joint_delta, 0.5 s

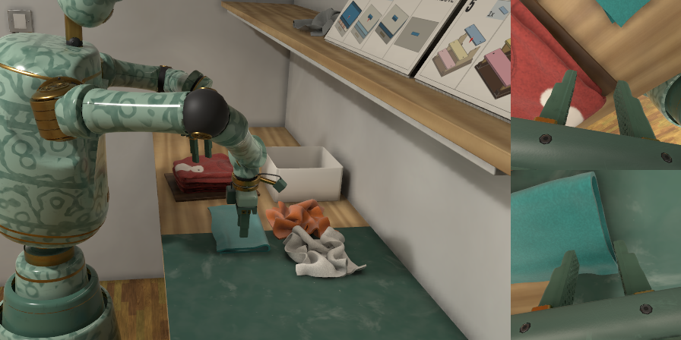R joints 112 33 -127 103 -99 59 -129, 489 -155 69, 2 14 -99, -7 -99 -14, 39. L joints 83 43 -76 125 117 -122 69, 420 158 152, 9 1 -100, -79 -61 -8, 41. Torso joints 271. Base. Camera 232 -1400 693, 21 92 -35, 98 -20 5

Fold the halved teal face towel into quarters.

R492488504474521507429500 L502511500497509505508500 B500500500
